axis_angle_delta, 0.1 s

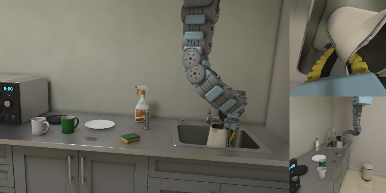R 498 139 956, 14 21 -97, -28 95 16, 1. Base. Camera -538 -908 1462, 39 90 -19, 92 -39 4

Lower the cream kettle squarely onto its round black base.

position: -0.2 -0.9 4.0; rotation: 1.00 0.01 -0.02 1.5; gripper: 0.0
base: 0.0 0.0 0.0
